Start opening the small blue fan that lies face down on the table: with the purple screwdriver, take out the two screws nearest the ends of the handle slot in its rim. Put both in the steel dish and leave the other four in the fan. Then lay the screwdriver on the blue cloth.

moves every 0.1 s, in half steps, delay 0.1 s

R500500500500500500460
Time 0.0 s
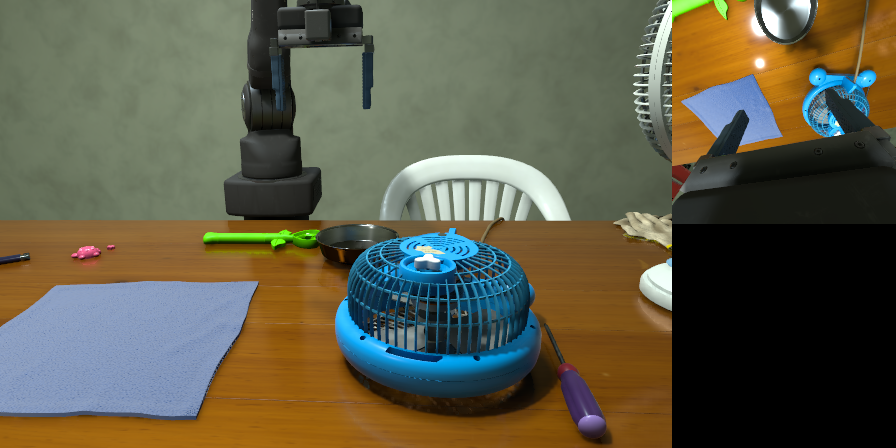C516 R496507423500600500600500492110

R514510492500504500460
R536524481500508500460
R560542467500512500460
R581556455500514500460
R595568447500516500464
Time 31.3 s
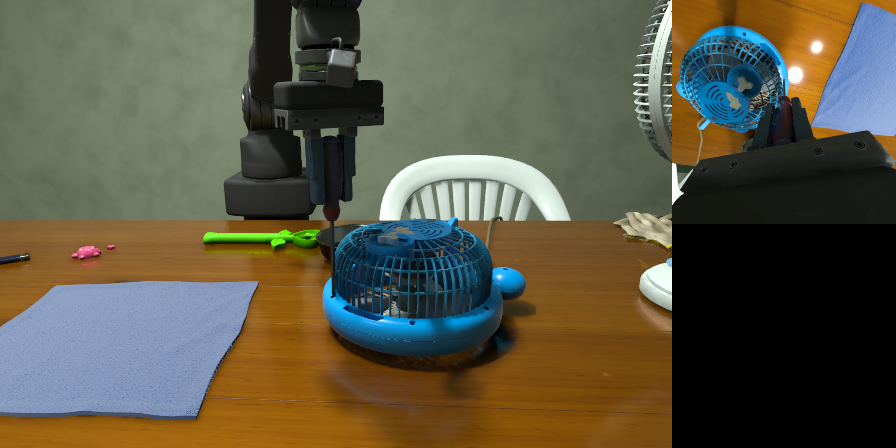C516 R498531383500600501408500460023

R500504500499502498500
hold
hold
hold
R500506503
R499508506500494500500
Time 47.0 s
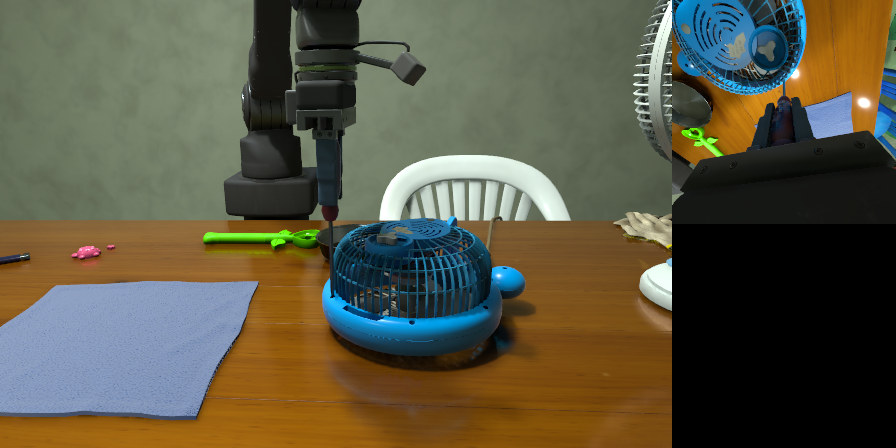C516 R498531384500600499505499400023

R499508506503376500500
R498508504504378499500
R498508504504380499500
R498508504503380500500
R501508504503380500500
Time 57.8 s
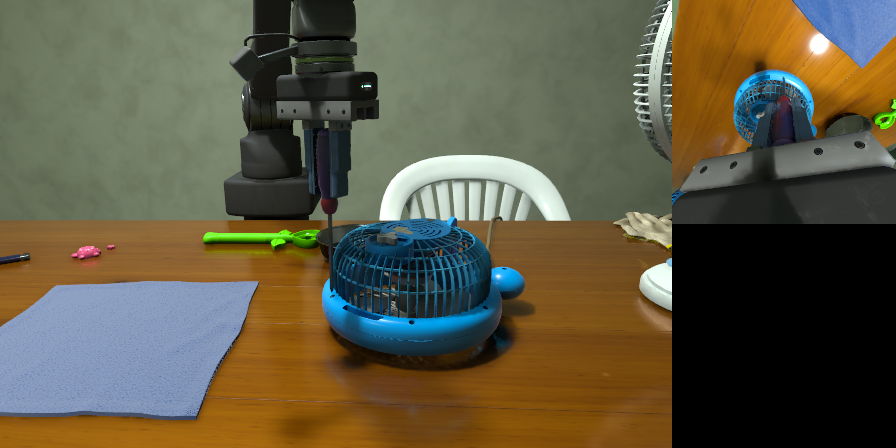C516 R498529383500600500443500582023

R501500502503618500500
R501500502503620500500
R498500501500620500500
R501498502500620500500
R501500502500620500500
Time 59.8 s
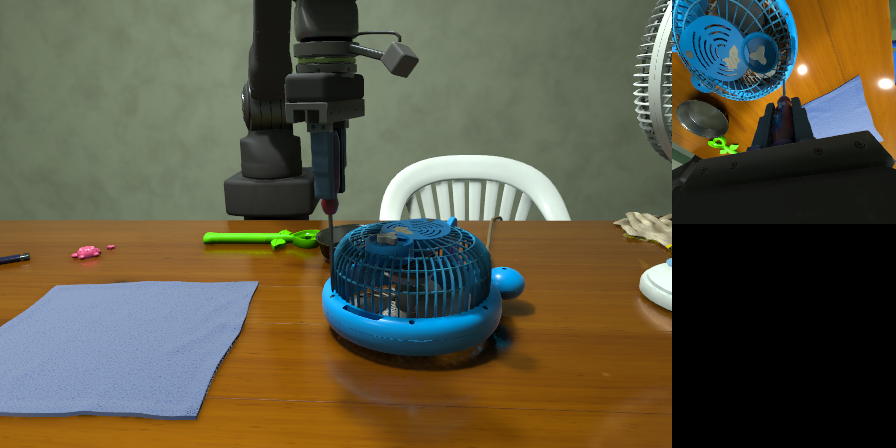C516 R498529383500600500452500412023

R500498500500594500500
R500500500500558500500
hold
R500500500500504500500
hold
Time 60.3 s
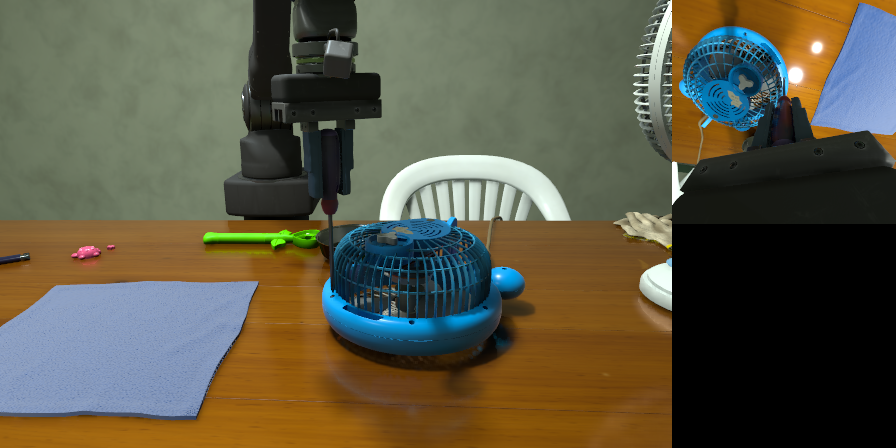C516 R498529383500600500408500460023

hold
R500506500
R498512501
R498512504
R499508506500494500500
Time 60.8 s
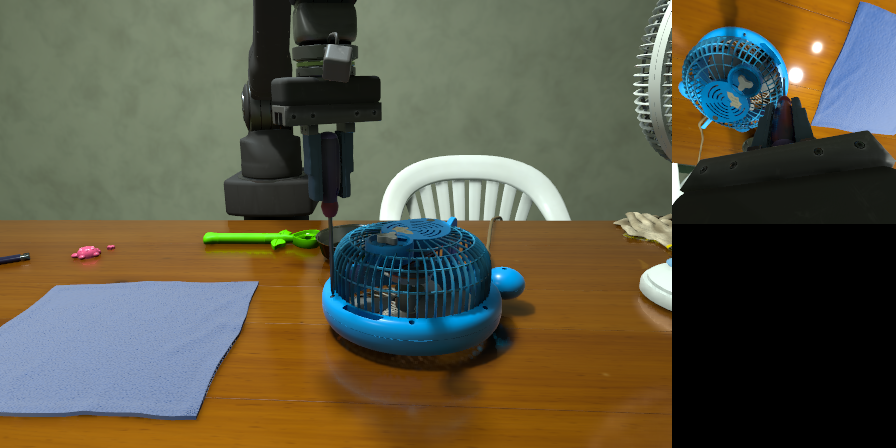C516 R498530383500600500408501461023

R499508506501462502500
R501508504501424502500
R501508504503398500500
R501506504503384500500
R500508503503380500500
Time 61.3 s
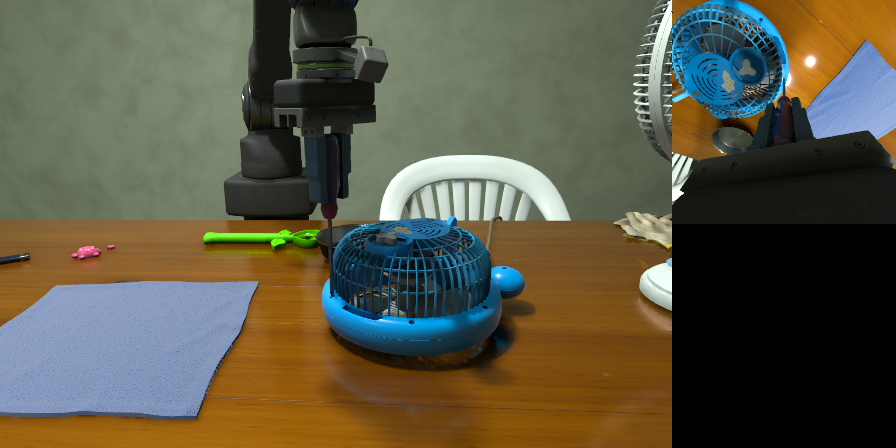C516 R498530384500600499436499423023

R501508504503378500500
R501508504503378500500
R501508504503378500500
R499508506504376502500
R499508506503380500500
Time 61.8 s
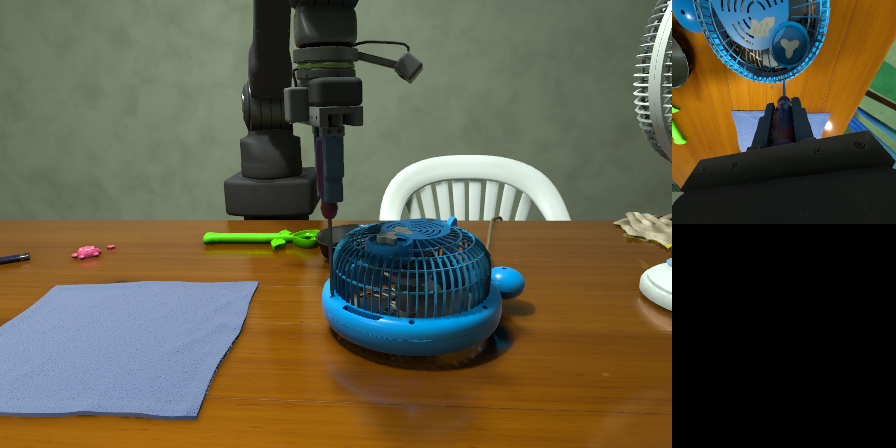C516 R498530384500600499548499412023

R499508506503380500500
R498508504504380502500
R498508504504378502500
R498508504504378502500
R498508504504380502500
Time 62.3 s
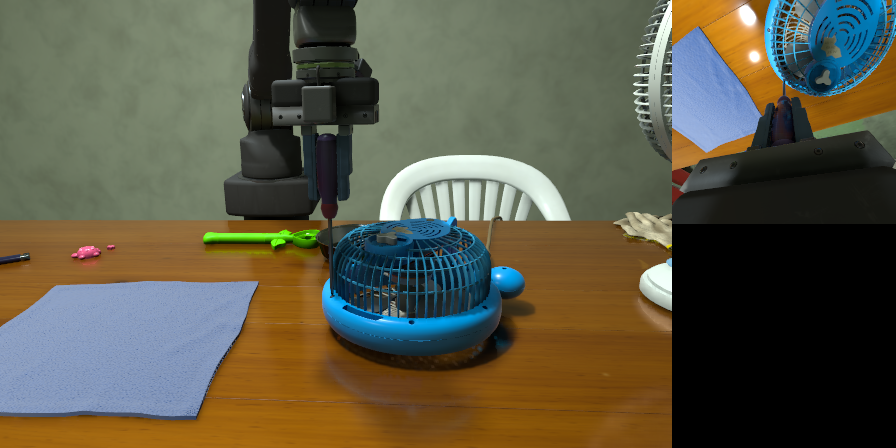C516 R498530384501600498600499502023

R498508504504380502500
R498508504504378502500
R498508504504380502500
R498508504504378502500
R498508504504378502500
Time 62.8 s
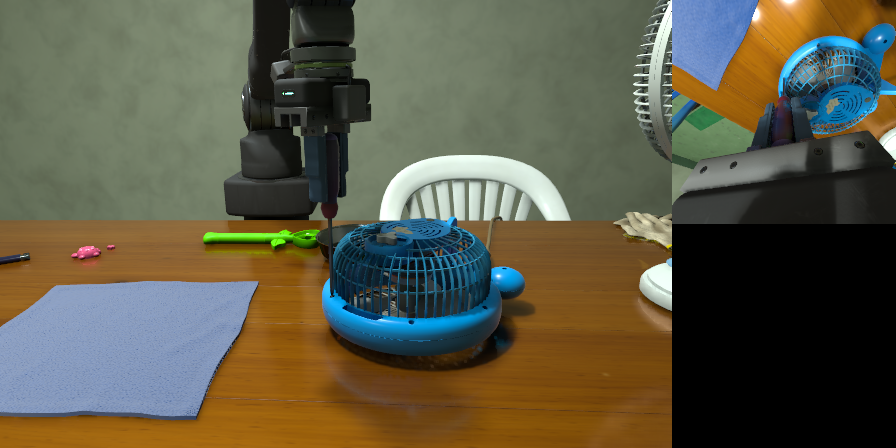C516 R497530384501600499545501589023

R500508503502376503500
R500510503502378503500
R498508501502378503500
R498508501503380500500
R500508503503376500500
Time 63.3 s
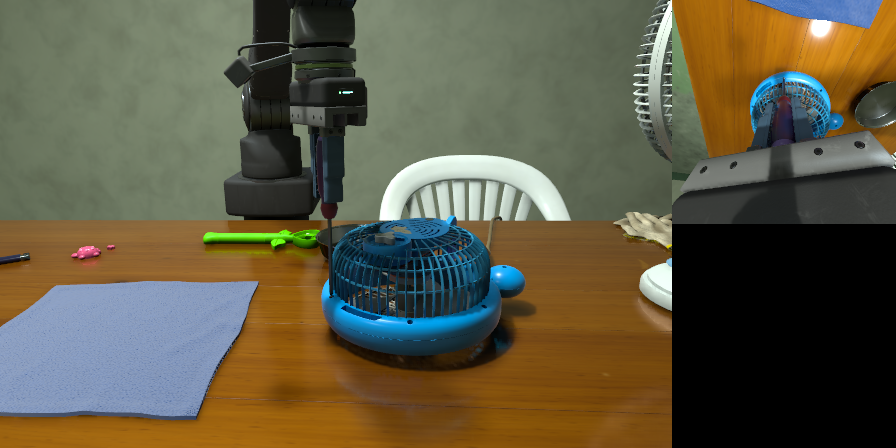C516 R497530384500600499442501581023

R500508503501378502500
R501508502501390502500
R501508502503406500500
R502506499503438500500
R502502496
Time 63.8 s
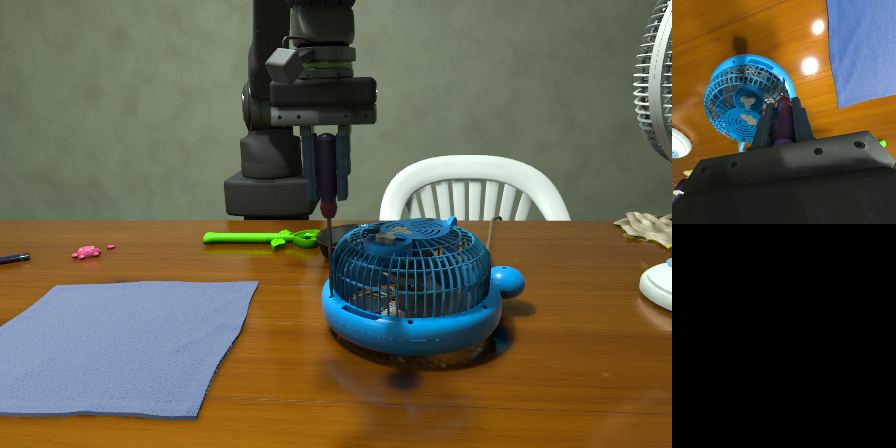C516 R497530384501600499400501499023

R500502497
hold
hold
R500496500
R500490500498506501500
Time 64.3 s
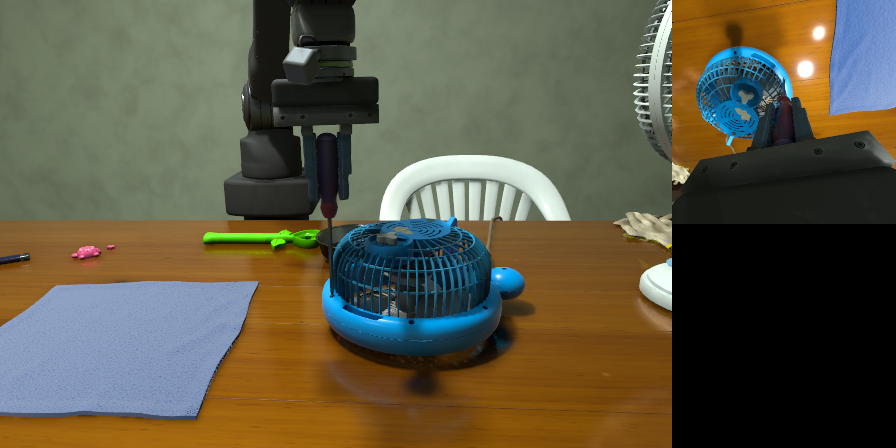C516 R498530383501600500400501494023

R500490500498538501500
R500496500500574500500
R498500501503600500500
R498500501503614500500
R500498500500616500500
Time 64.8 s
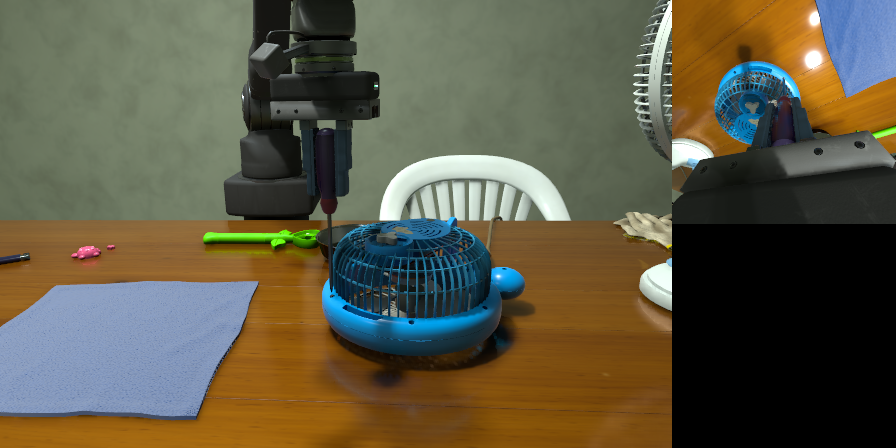C516 R497529384500600501414500550023

R500498500498616501500
R501500502500620500500
R501500502500618500500
R500500503500620500500
R501500502500620500500
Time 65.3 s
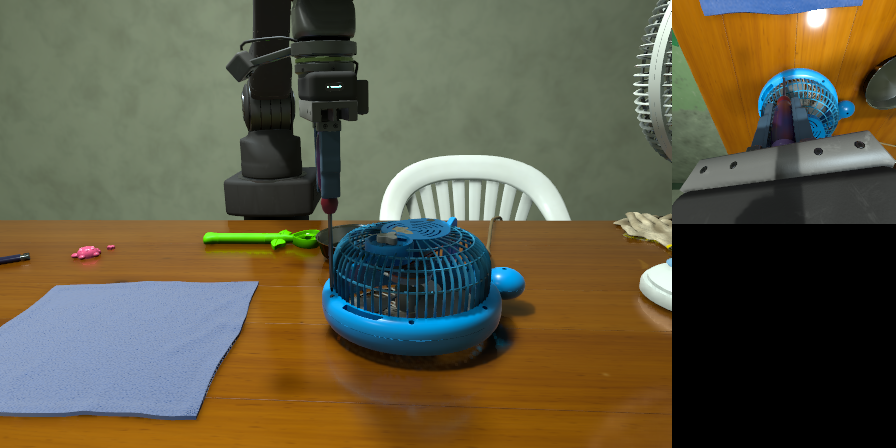C516 R497528384500600500504500600023

R501500502502618499500
R501500502502616499500
R500500500500620500500
R500500500501620502500
R502500499500620500500
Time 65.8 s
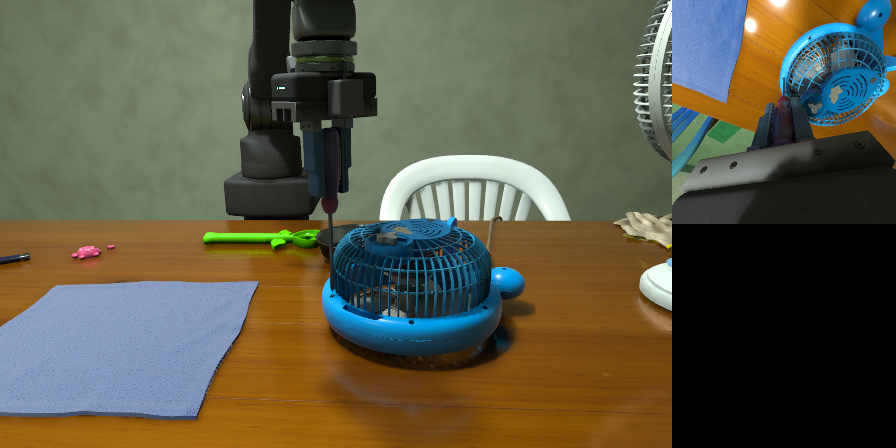C516 R498529384500600500590500543023

R502500499500620500500
R503498500500618500500
R500500500500618500500
R500500500500618500500
R500500497500618500500
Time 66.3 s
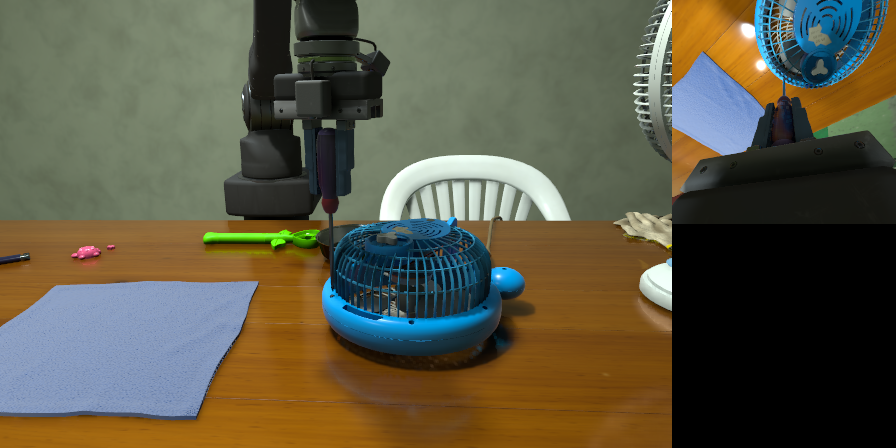C516 R498529384500600500586500448023

R502498499500620500500
R500498500500620500500
R499498498500620500500
R499500498500620500500
R499500498500620500500
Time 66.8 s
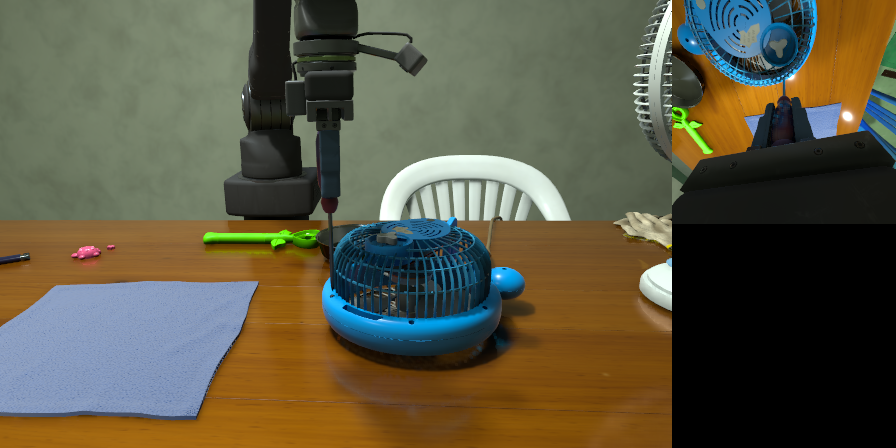C516 R498528384500600500495500400023

R499500498500618500500
R499500498500610500500
R500500500500594500500
R500498500500558500500
R500500500500522500500
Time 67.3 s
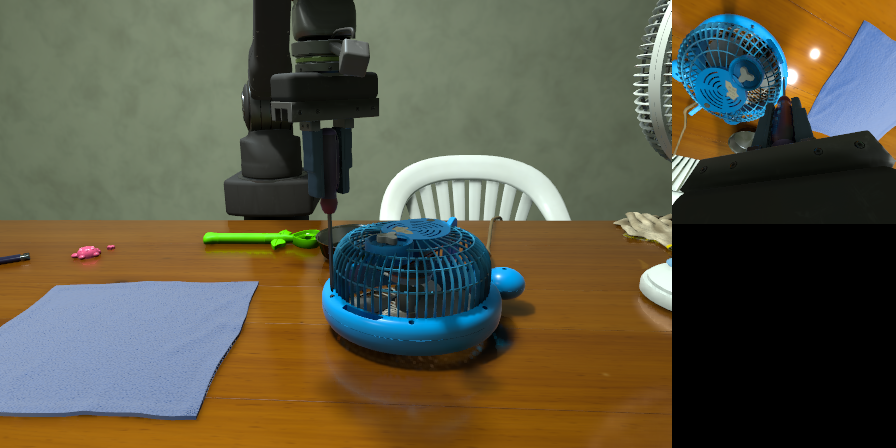C516 R498529383501600500410501457023

hold
R500500500
R500500500
R500506500
R500512500
R500512503
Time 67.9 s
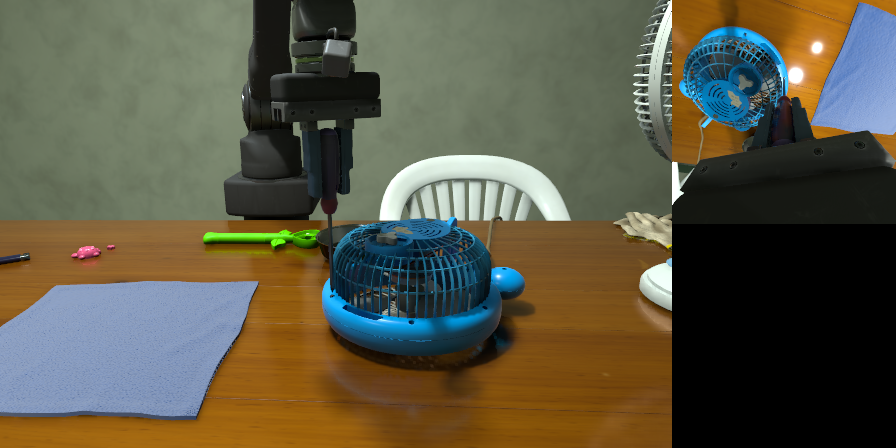C516 R498529383501600500408501460023

R499508506500494500500
R499508506500462500500
R501508504501426502500
R501508504501398502500
R501508504503386500500
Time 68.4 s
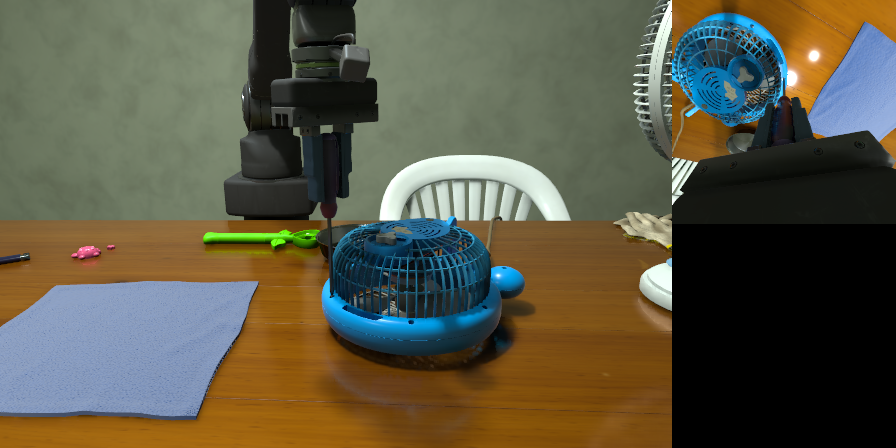C516 R498530384500600499422500437023

R500506503503380500500
R500508503503378500500
R501508504503380500500
R499508506503378500500
R499508506503380500500
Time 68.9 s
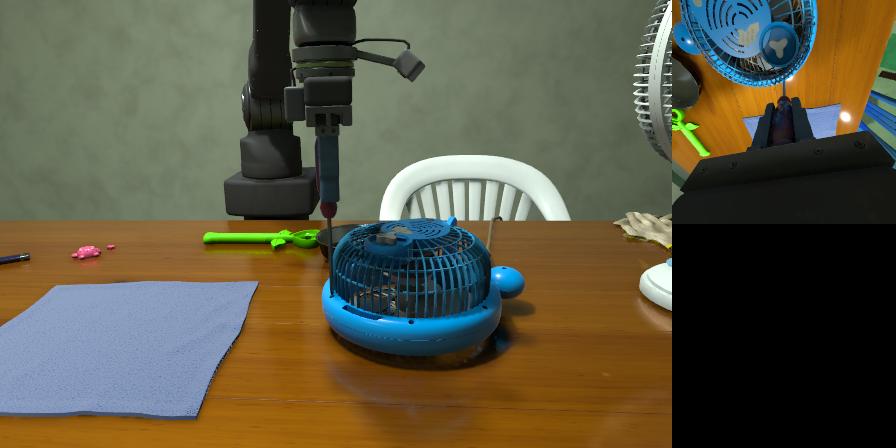C516 R498530384500600499528499404023

R499508506504380502500
R499508506504380502500
R499508506504378502500
R498508504504378502500
R498508504504378502500
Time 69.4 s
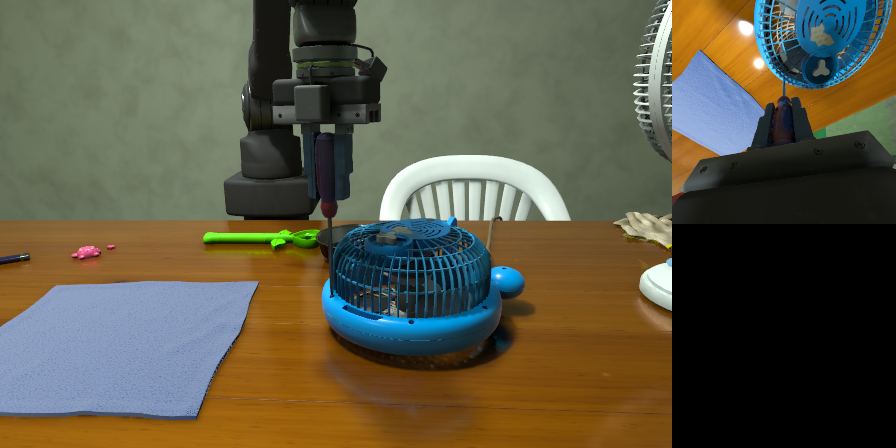C516 R498530384500600498598499480023

R498508504504378502500
R498508504504380502500
R498508504504378502500
R498508504504380502500
R498508504504378502500
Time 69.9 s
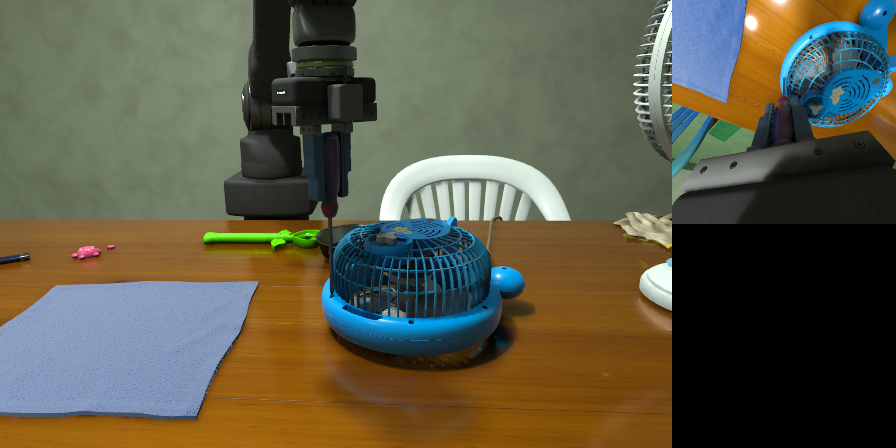C516 R497530384500600498563501577023

R497508502504378502500
R497508502504376502500
R498508504502378503500
R500508503501378502500
R500508503504380502500
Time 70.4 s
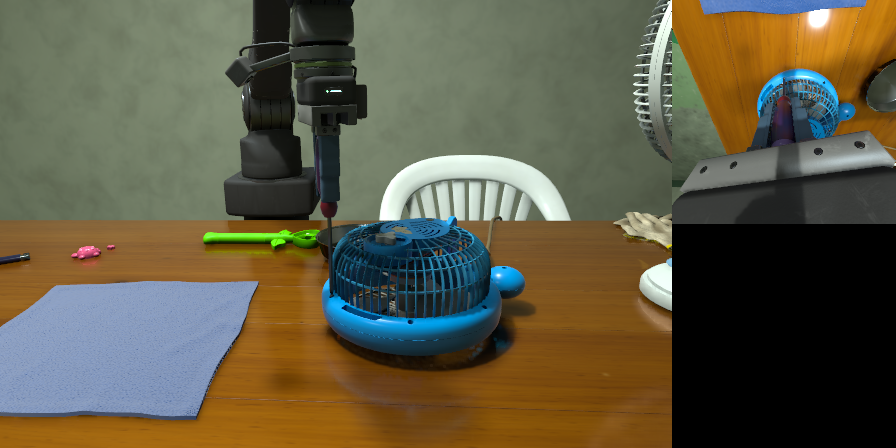C516 R497530384500600498459502591023

R498508501504380502500
R500508503501382502500
R500508503501390502500
R501508502501404502500
R502504499503440500500
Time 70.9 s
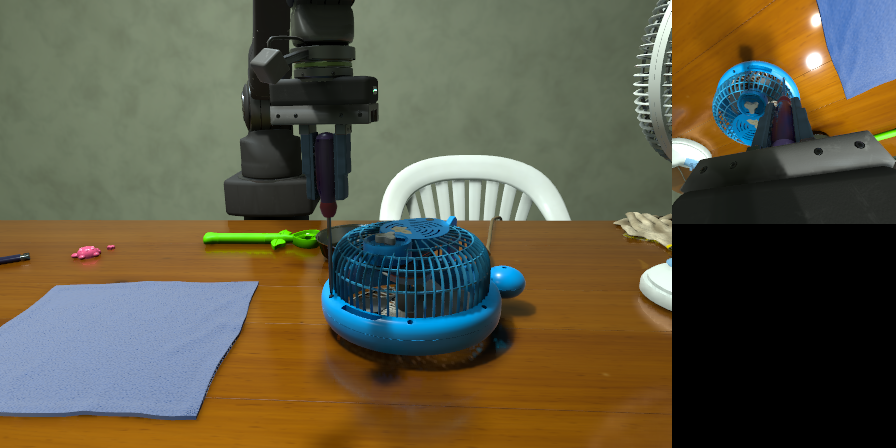C516 R497530384500600499401501512023

R502502496503478500500
R500502497
hold
hold
R500496500
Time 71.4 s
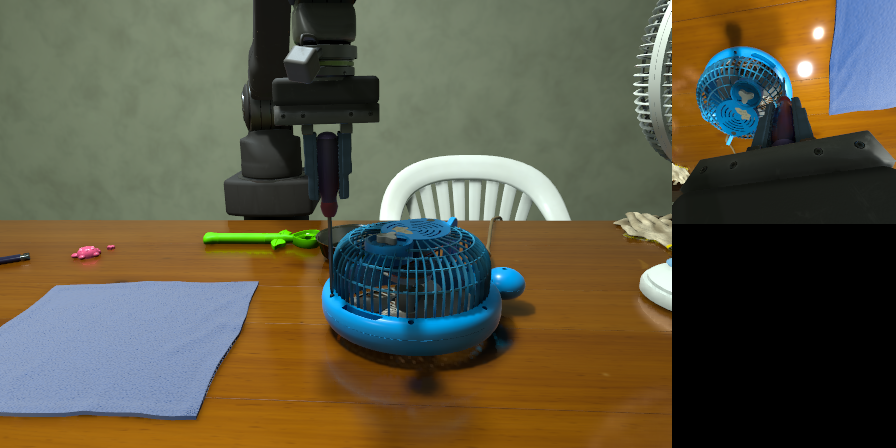C516 R498530383500600500400500494023

R500490500500506500500
R500490500500538500500
R500496500500574500500
R498498501500600500500
R498498501500614500500
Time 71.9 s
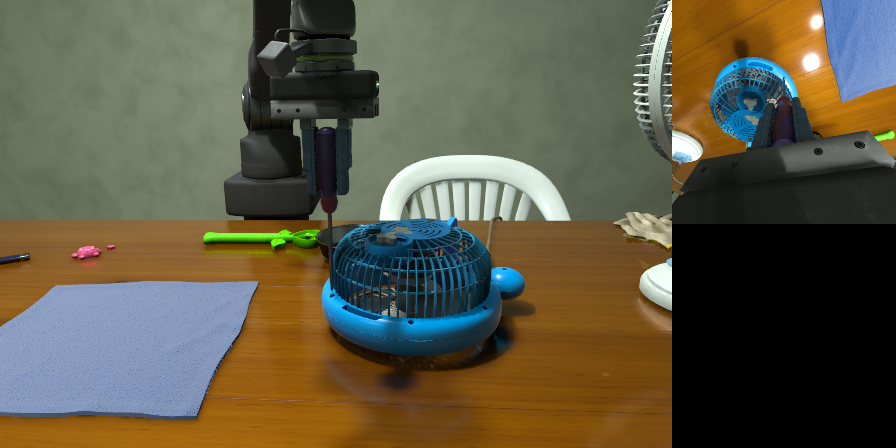C516 R497528384500600500409500541023

R498500501501616502500
R500500500501620502500
R501500502500618500500
R501500502500618500500
R501500502500618500500
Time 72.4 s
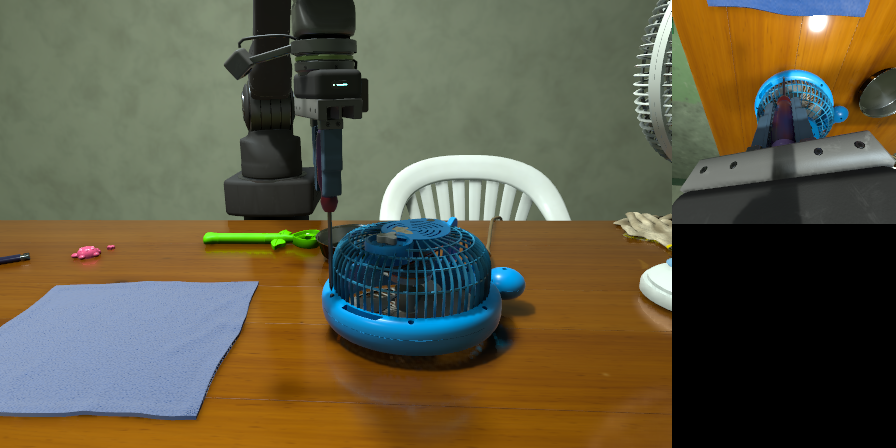C516 R497528384500600500493500600023

R500500500500618500500
R500498500500618500500
R501500502502620499500
R501500502502620499500
R500500500500618500500
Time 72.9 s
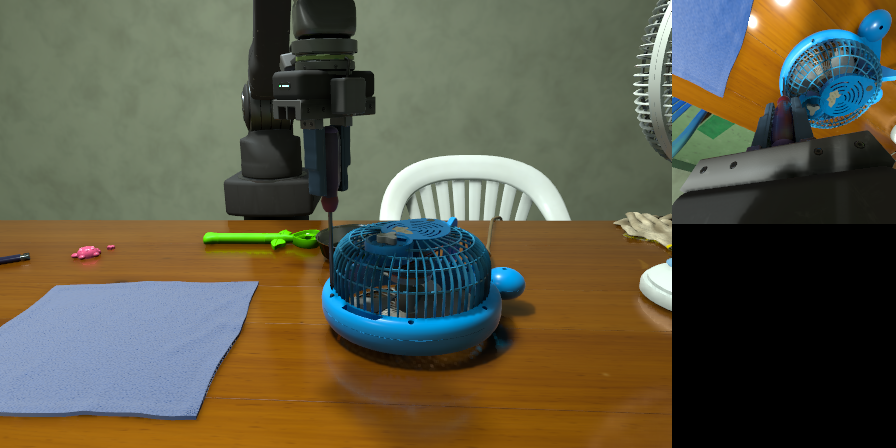C516 R498528384500600500585499552023

R500500500500618500500
R503500500500620500500
R502500499500620500500
R502500499500620500500
R500500500500620500500
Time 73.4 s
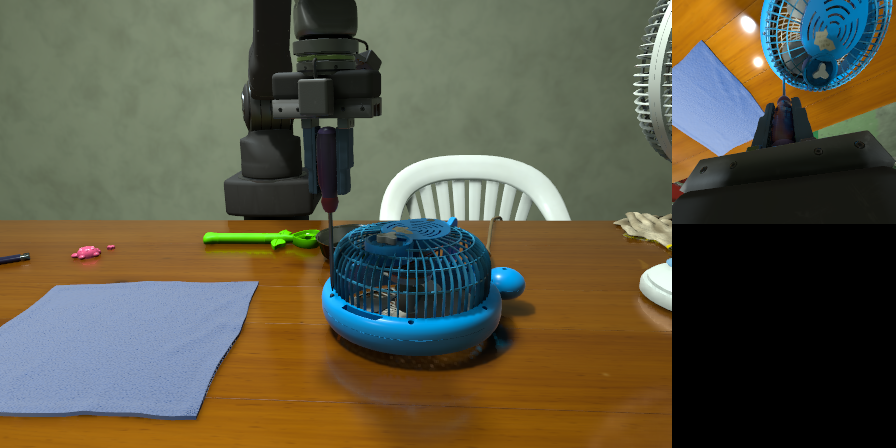C516 R498528384500600500585500448023

R500500500500618500500
R502500499500616500500
R500498497500616500500
R499498498500618500500
R499500498500620500500
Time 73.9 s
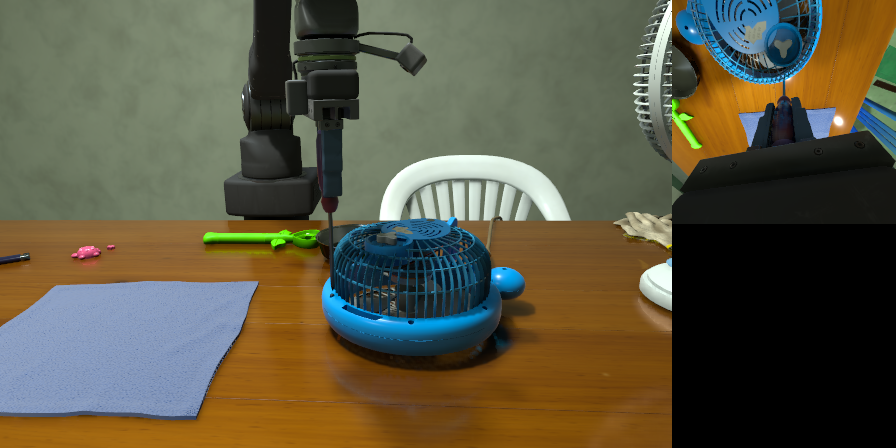C516 R498528384500600500505500400023

R500500500500620500500
R499500498500618500500
R499498498500610500500
R499500498500592500500
R500500500500558500500
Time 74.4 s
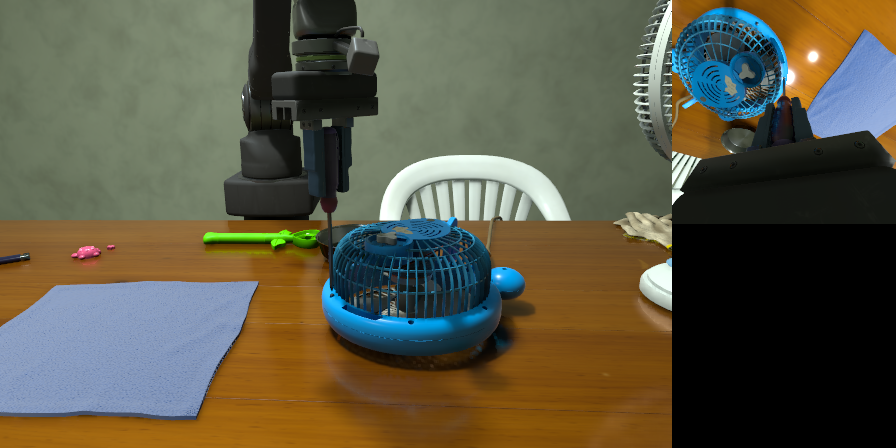C516 R498528383500600500413500451023

R500500500500524500500
hold
hold
R501504502
R500510503
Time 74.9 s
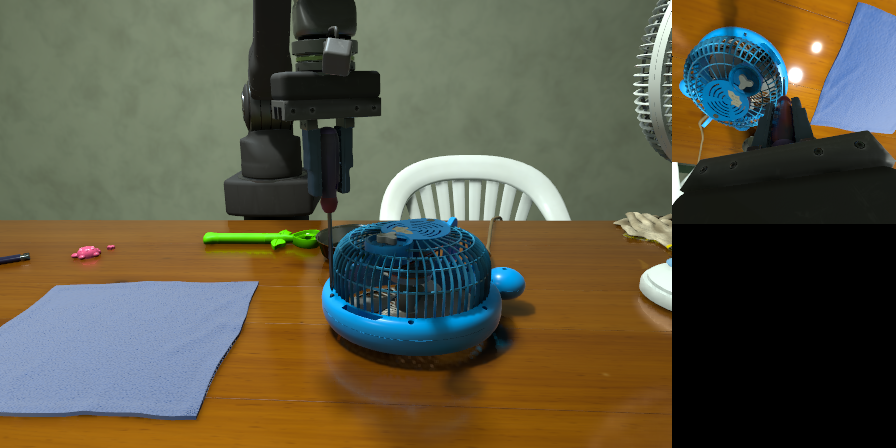C516 R498529383500600500408500461023

R498512504
R499510506500494500500
R499506506500462500500
R501506504503424500500
R501508504503398500500
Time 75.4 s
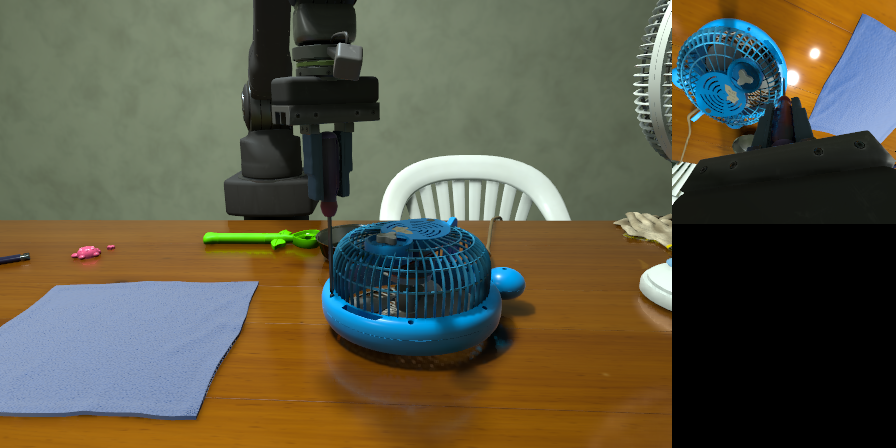C516 R498530384500600499417499444023

R501508504503386500500
R501506504503380500500
R501508504504378502500
R501508504503378500500
R499508506503380500500
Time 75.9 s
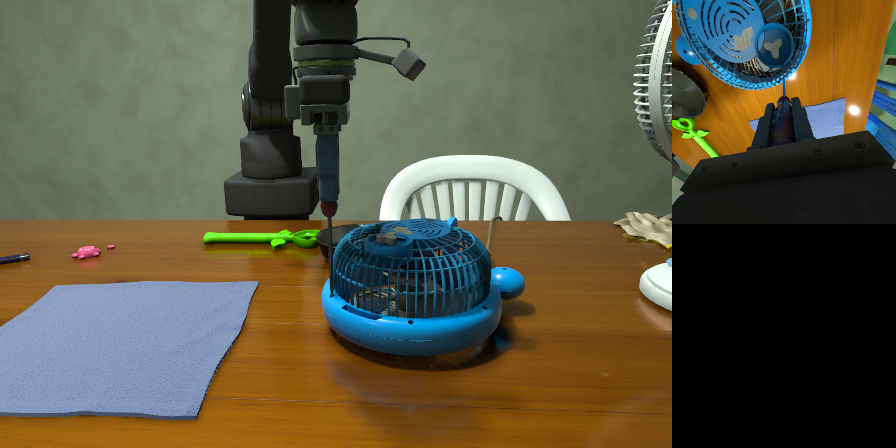C516 R498530384500600498505498400023

R499508506503378500500
R499508506504378502500
R499508506506380501500
R499508506506380501500
R498508504504380502500
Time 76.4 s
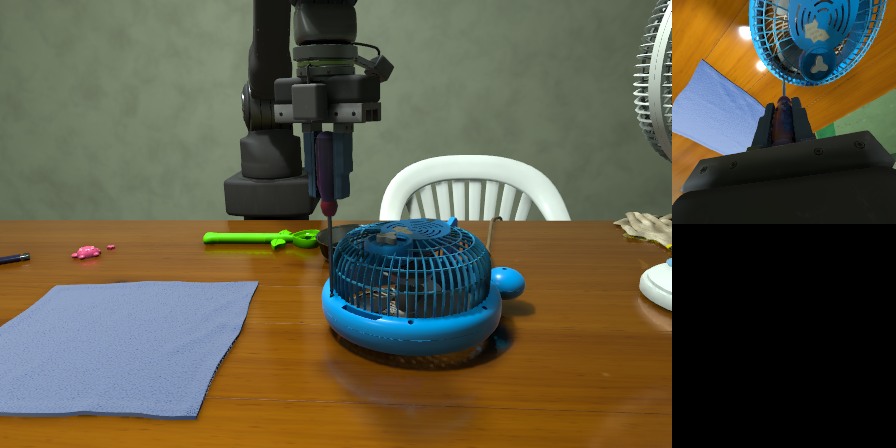C516 R498530384500600498595499470023

R498508504504380502500
R498508504506378501500
R498508504504378502500
R498508504504382502500
R498508504504382502500
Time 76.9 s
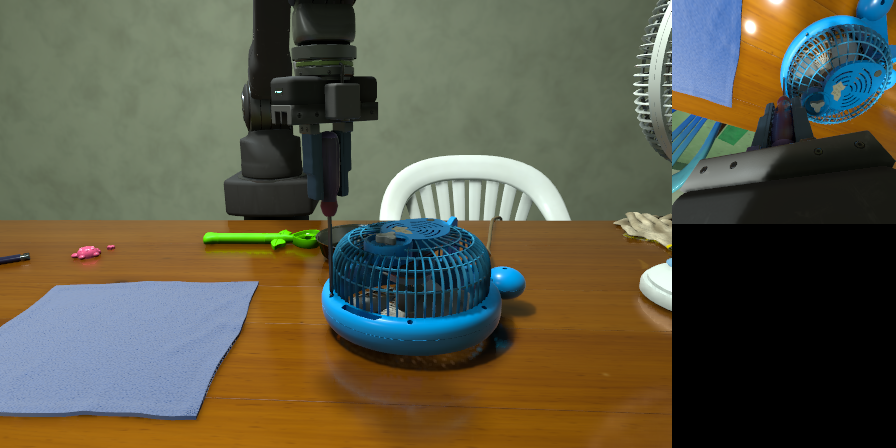C516 R497530384500600498571501570023

R498508504504378502500
R498508504503380500500
R498508501504380502500
R498508501504378502500
R501508502501380502500
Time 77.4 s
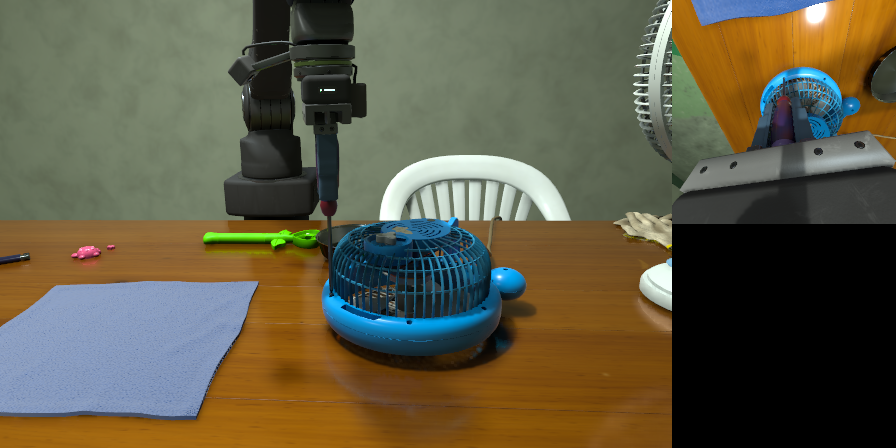C516 R497530384500600500470501595023

R500508503501378502500
R501508502501380502500
R500508500503384500500
R500508500503392500500
R500508500502402499500
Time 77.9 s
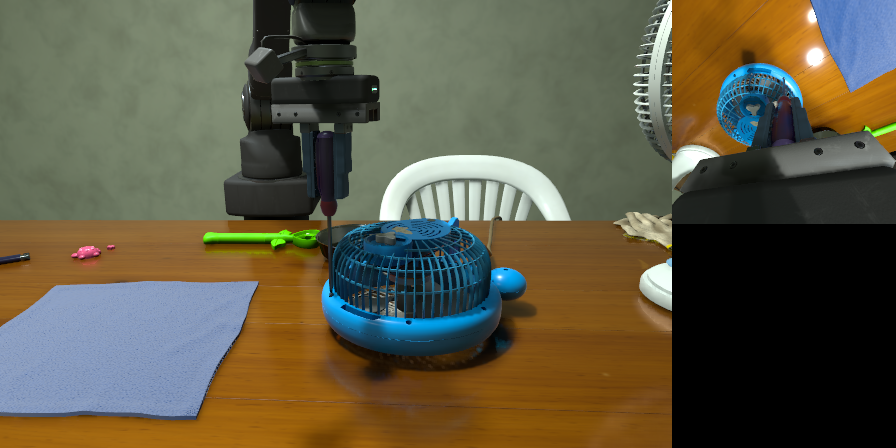C516 R497530384500600500402500520023

R502504499500442500500
R502502496500478500500
R502500496
hold
hold
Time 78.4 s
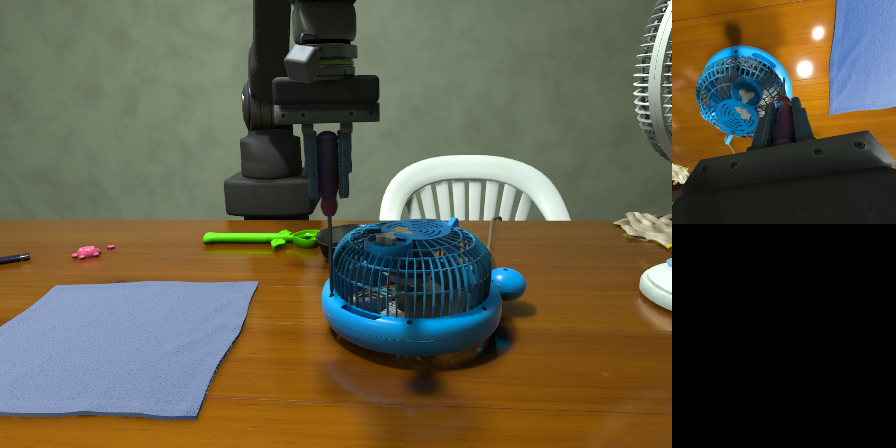C516 R498529384500600500400500494023

R500488500
R499476498500506500500
R497478492500534500500
R494490485500568500500
R490496480500594500500
R488494474500606500500
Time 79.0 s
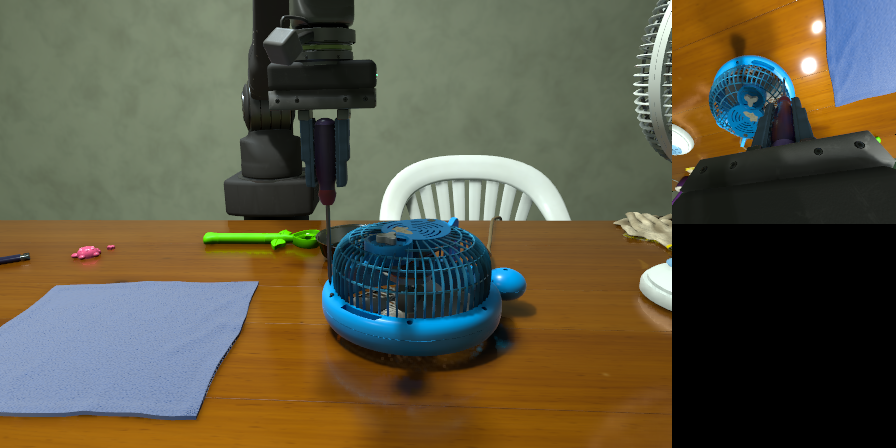C516 R497526382500600500404500527023

R487492470500614500500
R490494470501616502500
R494494472500612500500
R498496474500612500500
R501494474500614500500
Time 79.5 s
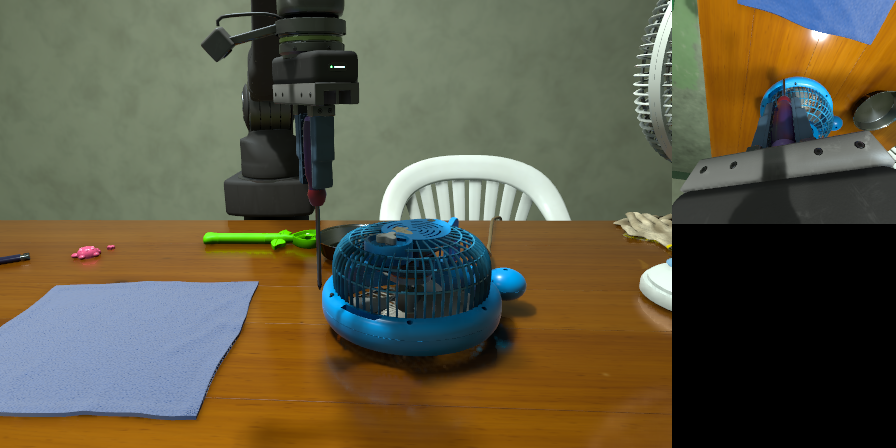C516 R494524374500600500474500597023

R506496475500610500500
R510496473500612500500
R514498475500612500500
R518500477500610500500
R522500479500608500500
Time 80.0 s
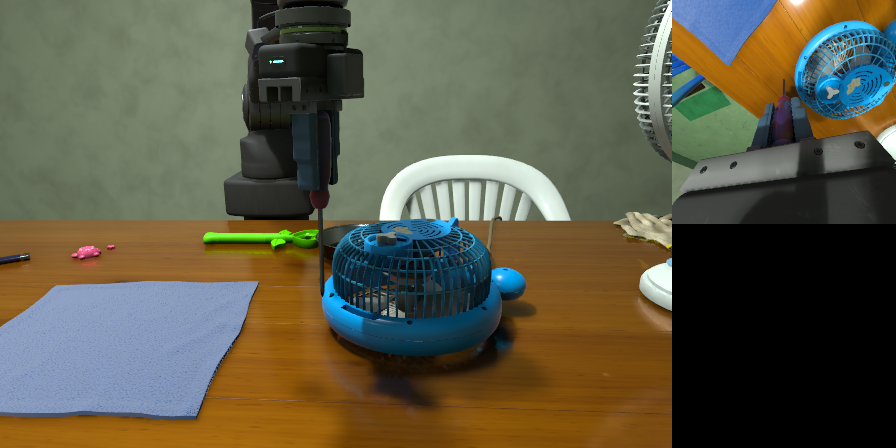C516 R496523367500600500569500572023

R523500478500608500500
R526500478500608500500
R527500480500608500500
R528500484500606500500
R529498488499608498500
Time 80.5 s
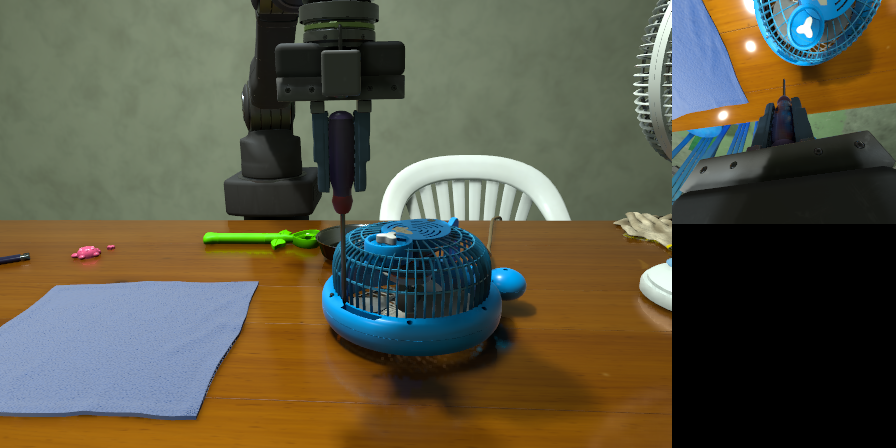C516 R503523362500600501598500481023

R528498491500608500500
R528498497500608500500
R528502501500608500500
R528496507498608501500
R528498511500608500500
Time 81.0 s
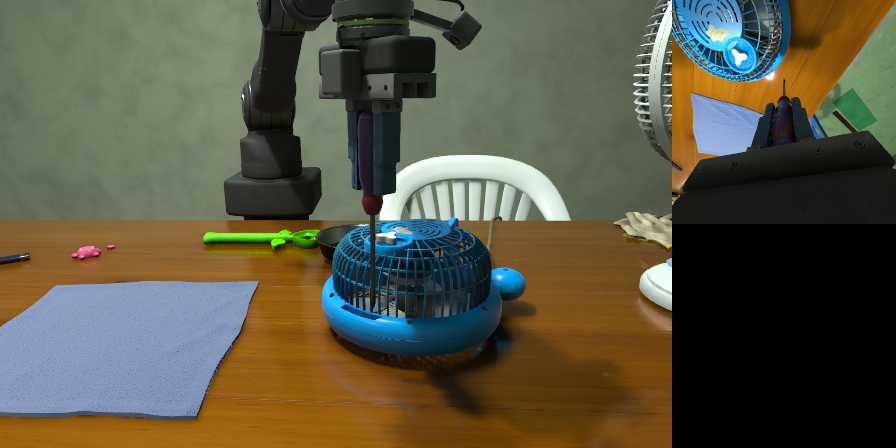C516 R510523360500600500538500408023

R528496517500606500500
R528496517500608500500
R526500518500606500500
R522502516500606500500
R516506511500600500500
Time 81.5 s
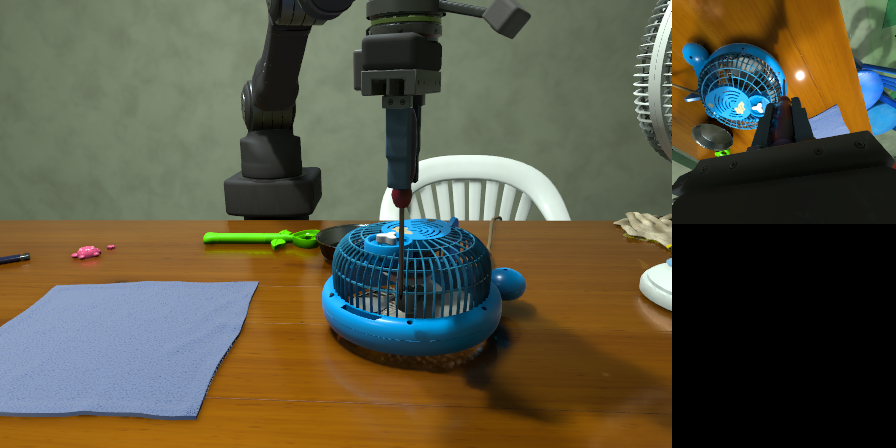C516 R517523365500600500445500417023

R508510504500582500500
R502508503500550500500
R501502502
hold
R499500498500500500500
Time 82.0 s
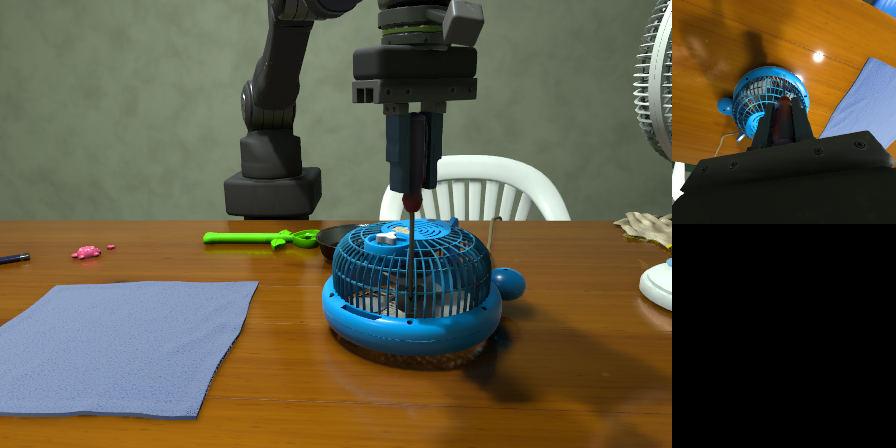C516 R519524366500600500412500453023

R500500500
hold
hold
hold
R500514500
R500526500
